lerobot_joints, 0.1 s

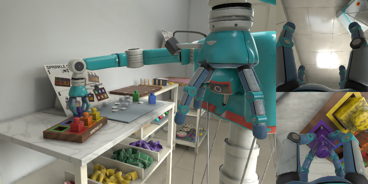R joints 78 43 -73 45 90 -84 -43, 618 -348 60, 0 -1 -100, 50 86 -1, 35, tips 0 -25 122, 25 0 122, 0 24 122, -24 0 122. L joints 59 79 -29 113 -80 111 -41, 394 372 241, 0 0 -100, 0 -100 0, 126, tips 0 73 123, 73 0 123, 0 -73 123, -73 0 123. Torso joints 405. Base. Camera 609 647 335, -26 -95 -18, -96 27 1
{"right_j1.pos": 77.8, "right_j2.pos": 43.4, "right_j3.pos": -72.8, "right_j4.pos": 45.1, "right_j5.pos": 89.5, "right_j6.pos": -83.6, "right_j7.pos": -43.0, "right_grip.pos": 28, "right_thumb_x.pos": 0.0, "right_thumb_y.pos": -24.9, "right_thumb_z.pos": 121.7, "right_index_x.pos": 24.7, "right_index_y.pos": 0.0, "right_index_z.pos": 121.8, "right_middle_x.pos": 0.0, "right_middle_y.pos": 24.0, "right_middle_z.pos": 121.9, "right_ring_x.pos": -24.2, "right_ring_y.pos": 0.0, "right_ring_z.pos": 121.8, "left_j1.pos": 58.5, "left_j2.pos": 78.9, "left_j3.pos": -29.0, "left_j4.pos": 113.1, "left_j5.pos": -79.8, "left_j6.pos": 111.4, "left_j7.pos": -41.0, "left_grip.pos": 100, "left_thumb_x.pos": 0.0, "left_thumb_y.pos": 72.7, "left_thumb_z.pos": 123.1, "left_index_x.pos": 72.8, "left_index_y.pos": 0.0, "left_index_z.pos": 123.1, "left_middle_x.pos": 0.0, "left_middle_y.pos": -72.8, "left_middle_z.pos": 123.1, "left_ring_x.pos": -72.8, "left_ring_y.pos": 0.0, "left_ring_z.pos": 123.1, "t1.pos": 405.0, "forward.pos": 0.0, "left.pos": 0.0, "turn_left.pos": 0.0}

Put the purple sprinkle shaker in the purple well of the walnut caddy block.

{"right_j1.pos": 77.4, "right_j2.pos": 43.1, "right_j3.pos": -72.7, "right_j4.pos": 44.8, "right_j5.pos": 89.3, "right_j6.pos": -83.2, "right_j7.pos": -43.2, "right_grip.pos": 16, "right_thumb_x.pos": 0.0, "right_thumb_y.pos": -2.9, "right_thumb_z.pos": 109.7, "right_index_x.pos": -8.4, "right_index_y.pos": 0.0, "right_index_z.pos": 101.3, "right_middle_x.pos": 0.0, "right_middle_y.pos": -8.1, "right_middle_z.pos": 101.4, "right_ring_x.pos": 8.7, "right_ring_y.pos": 0.0, "right_ring_z.pos": 100.6, "left_j1.pos": 58.5, "left_j2.pos": 78.9, "left_j3.pos": -29.1, "left_j4.pos": 113.1, "left_j5.pos": -79.9, "left_j6.pos": 111.3, "left_j7.pos": -41.0, "left_grip.pos": 100, "left_thumb_x.pos": 0.0, "left_thumb_y.pos": 72.7, "left_thumb_z.pos": 123.1, "left_index_x.pos": 72.8, "left_index_y.pos": 0.0, "left_index_z.pos": 123.1, "left_middle_x.pos": 0.0, "left_middle_y.pos": -72.8, "left_middle_z.pos": 123.1, "left_ring_x.pos": -72.8, "left_ring_y.pos": 0.0, "left_ring_z.pos": 123.1, "t1.pos": 405.1, "forward.pos": -0.1, "left.pos": 0.0, "turn_left.pos": 0.0}
